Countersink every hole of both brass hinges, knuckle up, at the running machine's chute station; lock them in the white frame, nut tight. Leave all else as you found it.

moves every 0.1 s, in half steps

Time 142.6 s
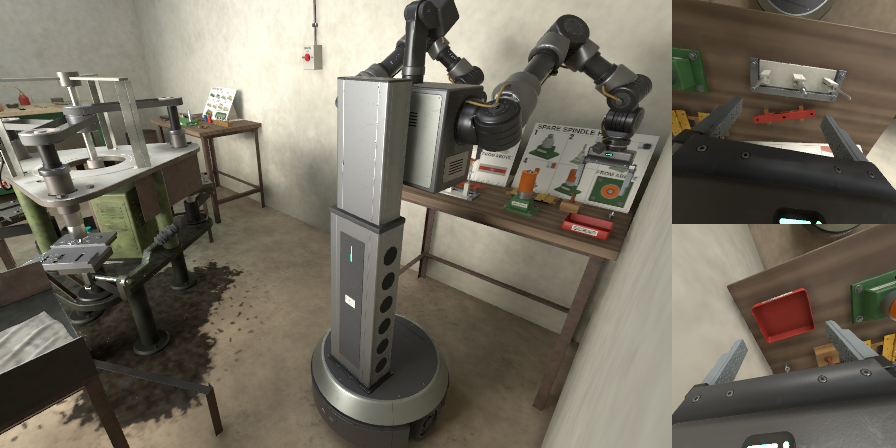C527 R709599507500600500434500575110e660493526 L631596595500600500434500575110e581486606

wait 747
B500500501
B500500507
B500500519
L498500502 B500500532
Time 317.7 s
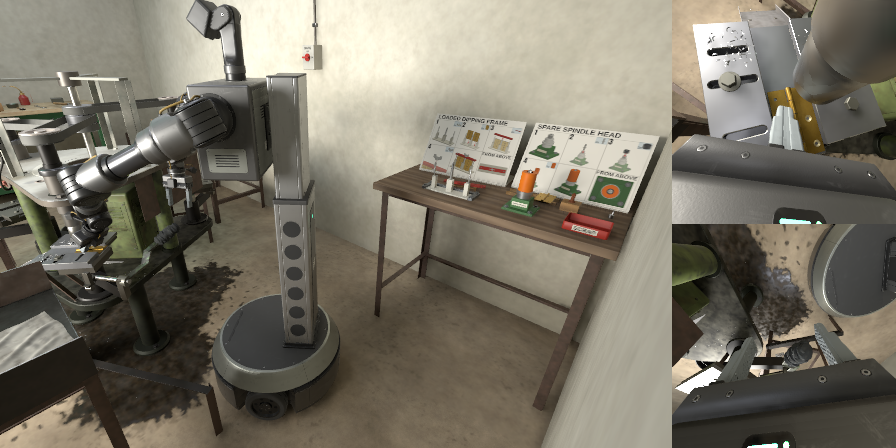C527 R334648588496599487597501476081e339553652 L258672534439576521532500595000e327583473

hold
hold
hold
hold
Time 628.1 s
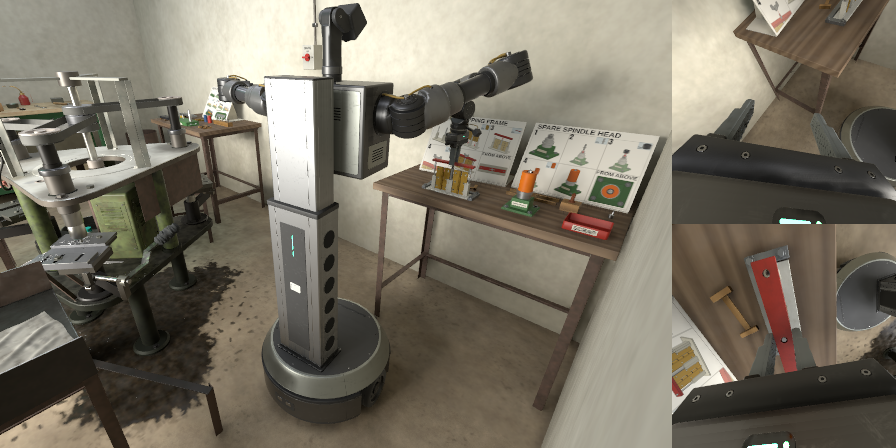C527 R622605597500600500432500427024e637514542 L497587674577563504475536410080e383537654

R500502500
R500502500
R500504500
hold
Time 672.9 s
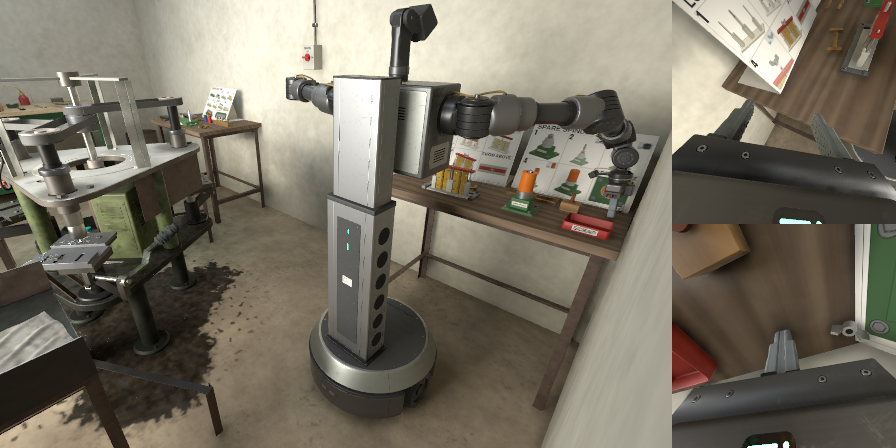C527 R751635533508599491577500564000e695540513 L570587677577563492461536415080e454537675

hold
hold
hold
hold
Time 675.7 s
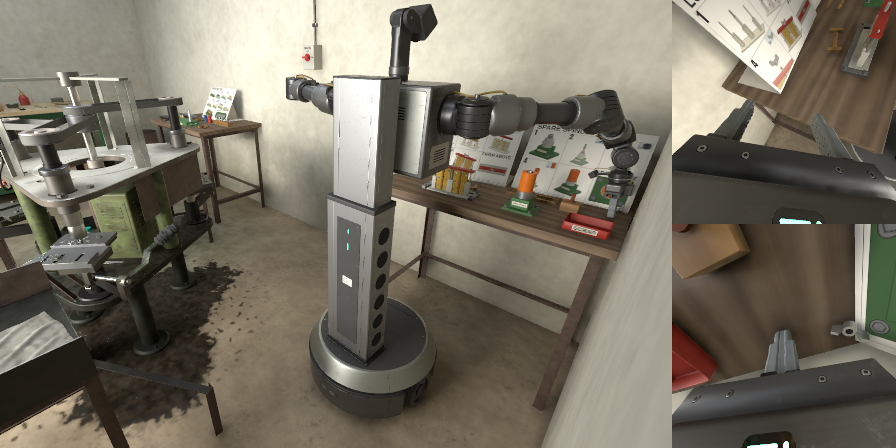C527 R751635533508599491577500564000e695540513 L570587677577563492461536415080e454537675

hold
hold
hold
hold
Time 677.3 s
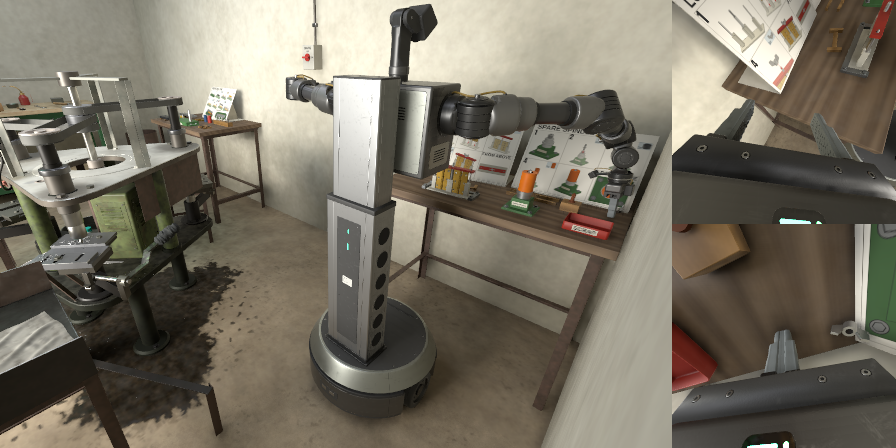C527 R751635533508599491577500564000e695540513 L570587677577563492461536415080e454537675

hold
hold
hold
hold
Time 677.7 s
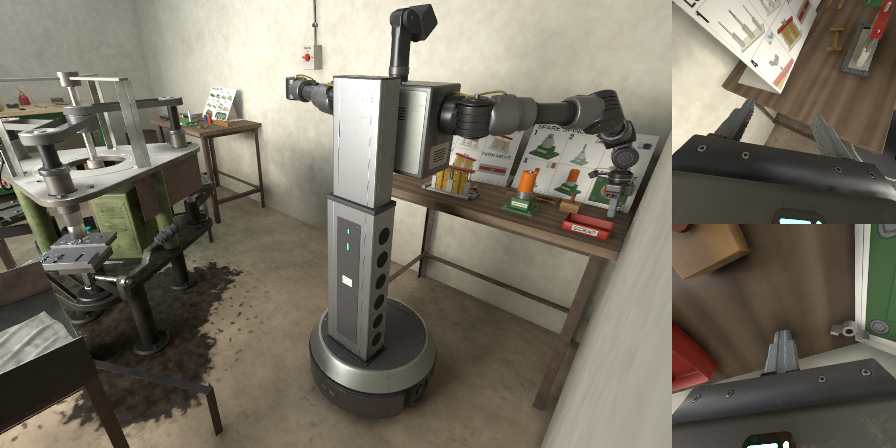C527 R751635533508599491577500564000e695540513 L570587677577563492461536415080e454537675

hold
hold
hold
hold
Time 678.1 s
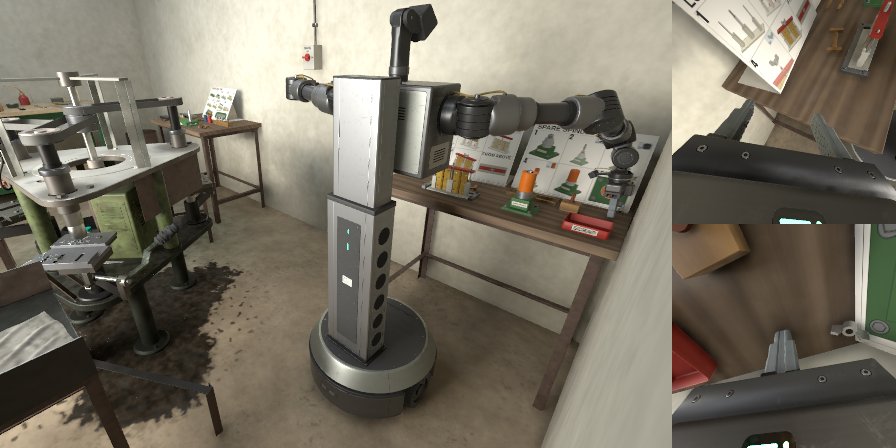C527 R751635533508599491577500564000e695540513 L570587677577563492461536415080e454537675

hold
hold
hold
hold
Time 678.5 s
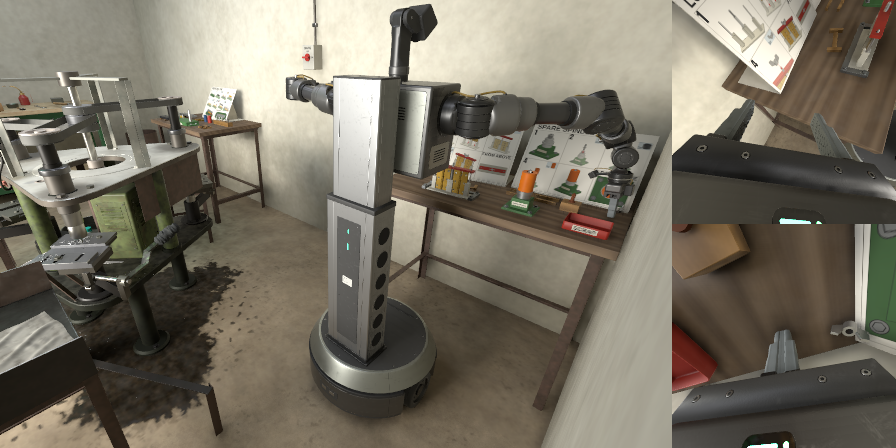C527 R751635533508599491577500564000e695540513 L570587677577563492461536415080e454537675

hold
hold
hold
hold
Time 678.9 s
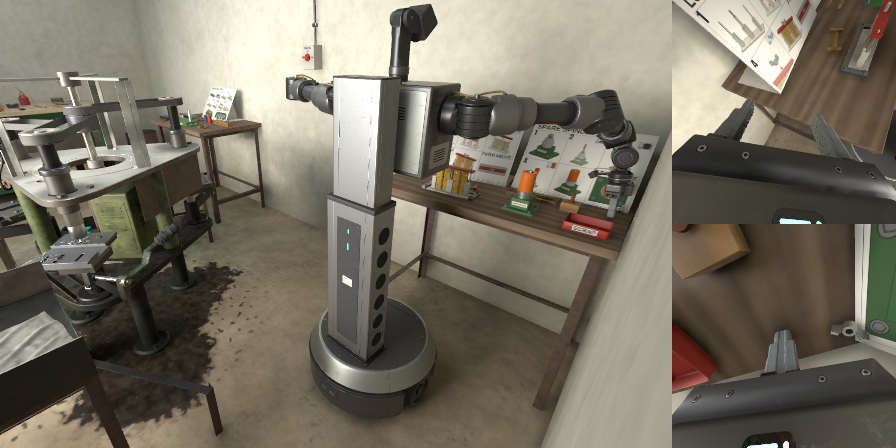C527 R751635533508599491577500564000e695540513 L570587677577563492461536415080e454537675

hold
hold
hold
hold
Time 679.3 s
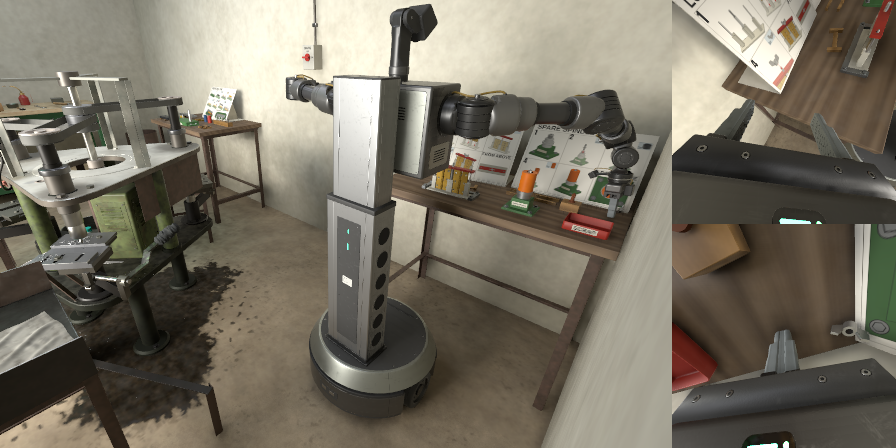C527 R751635533508599491577500564000e695540513 L570587677577563492461536415080e454537675

hold
R495482507500500500520
R487464513500502498500
R484454518505516493500
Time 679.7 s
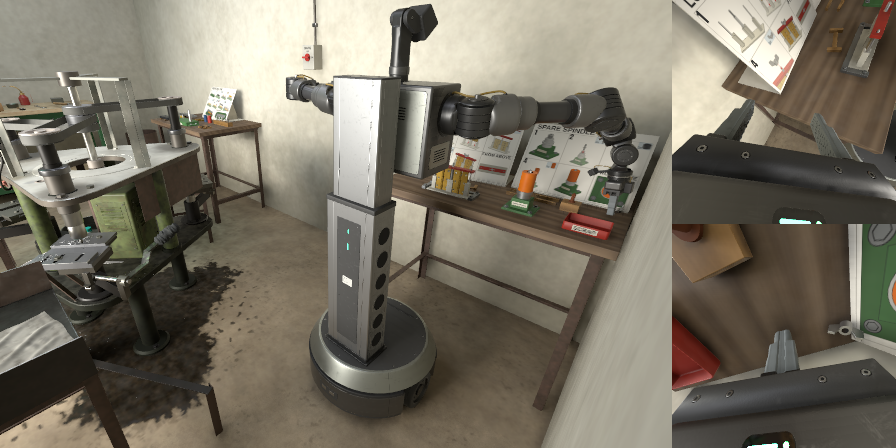C527 R750632534508599491577500563003e694538512 L570587677577563492461536415080e454537675

R484458518509534491500
R489468515513546487500
R493480515515552487500
R495486513515554485500
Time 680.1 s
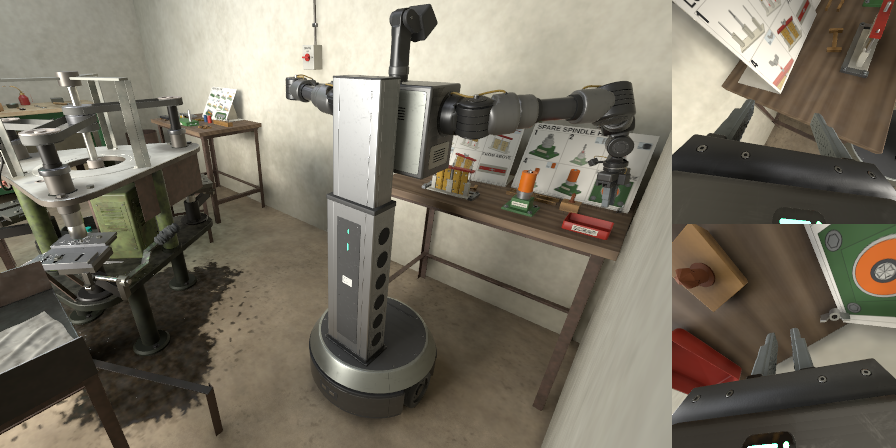C527 R747625537514599495591489539020e694534503 L570587677577563491461536415080e454537675

R495486513515554485500
R495486513515554485500
R497486512517554484500
R501490510519554486500
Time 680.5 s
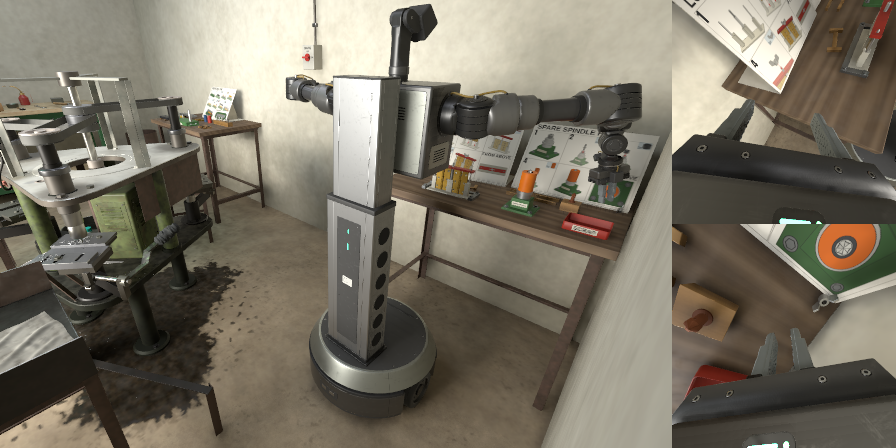C527 R747622540524597498597476501020e694534497 L570587677577563491461536415080e454537675

R505496508521552488500
R511502507525550488500
R513506505527550487500
R514508503527550487500
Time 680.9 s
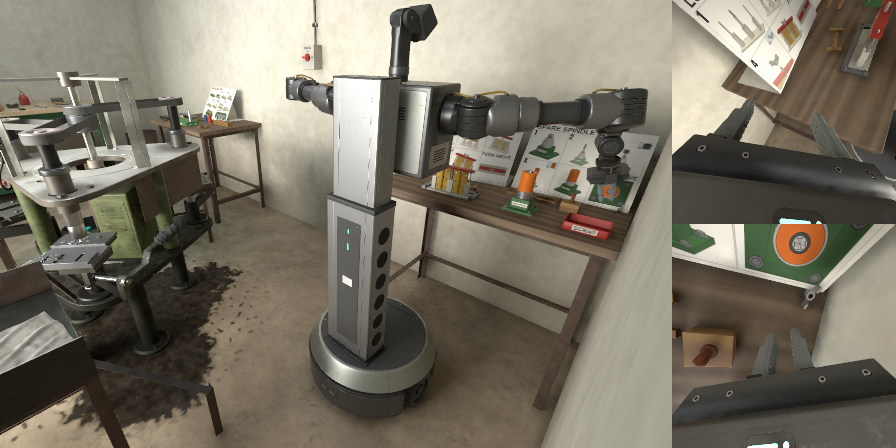C527 R748622541533594504588471463020e694536491 L570587677577563491461536415080e454537675

R514508503527550487500
R517506504529550487500
R516506502529550487500
R516506502527550487500
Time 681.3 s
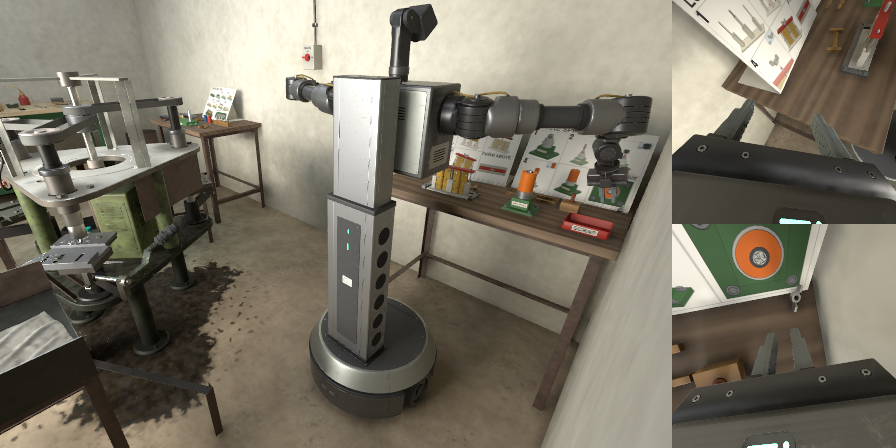C527 R752623542543590508567475430020e693540486 L570587677577563492461536415080e454537675

R514506503527548487500
R514506501527548485500e501510492
R516506500527550485500
R514506501527548487500
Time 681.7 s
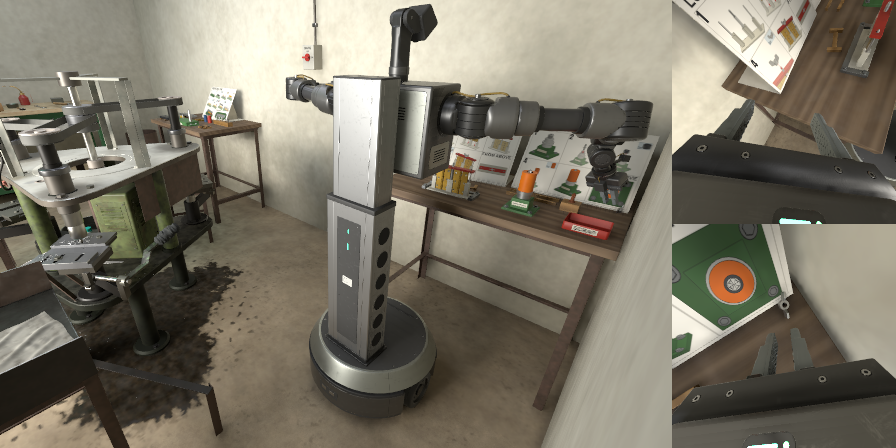C527 R755625542554584508538485409020e693543485 L570587677577563492461536415080e454537675

R514506501525544490500
R512504501521536490500
R508504499513526493500
R502502500508514495500
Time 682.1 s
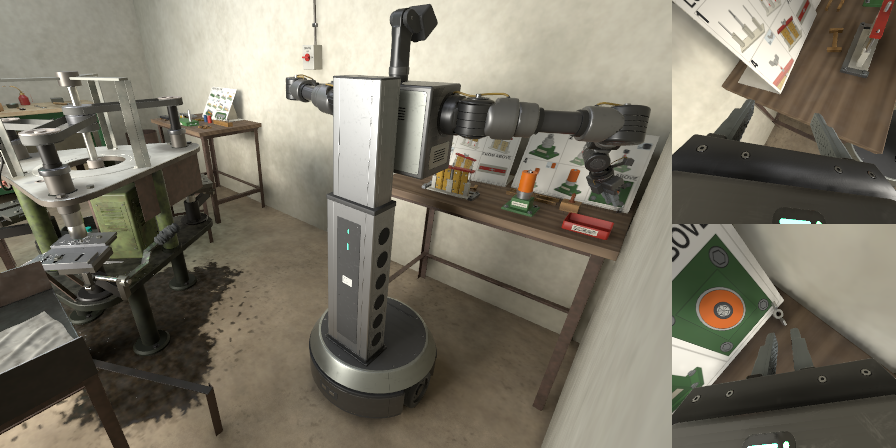C527 R757626542561579505512497401020e693545486 L570587677577563492461536415080e454537675

R500500500
hold
hold
hold
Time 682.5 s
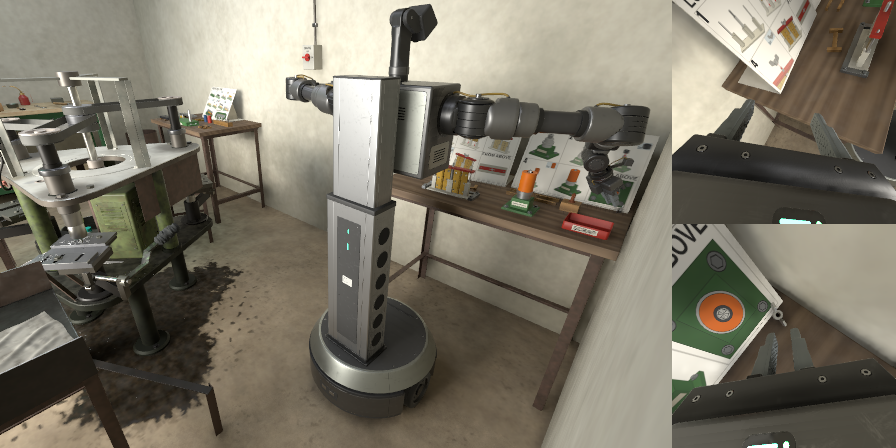C527 R757626542561579505510499400020e693546486 L570587677577563492461536415080e454537675

hold
hold
hold
hold
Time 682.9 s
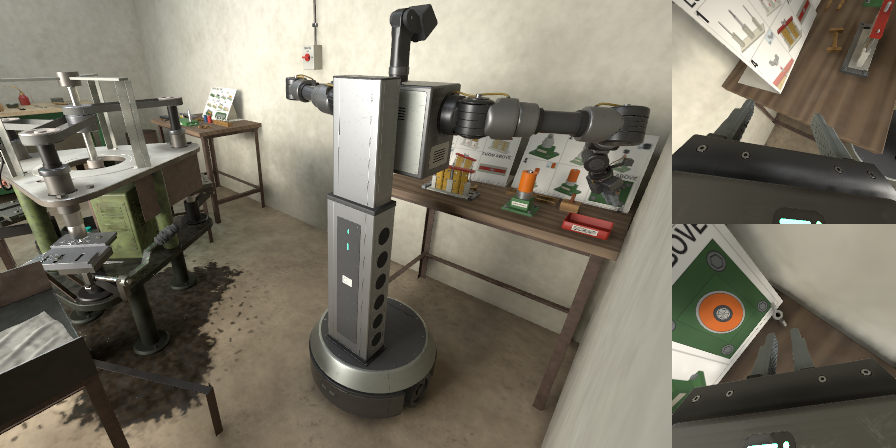C527 R757626542561579505510498401020e693546486 L570587677577563492461536415080e454537675

hold
hold
hold
hold
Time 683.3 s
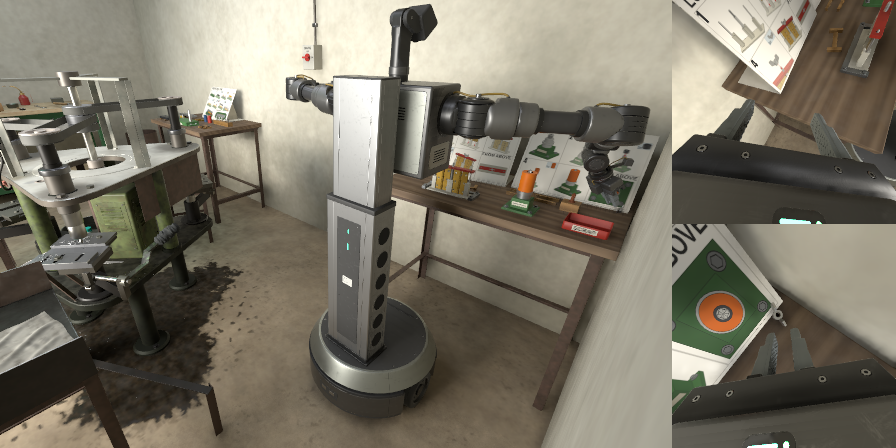C527 R757626542561579505510498401020e693546486 L570587677577563492461536415080e454537675

hold
hold
hold
hold
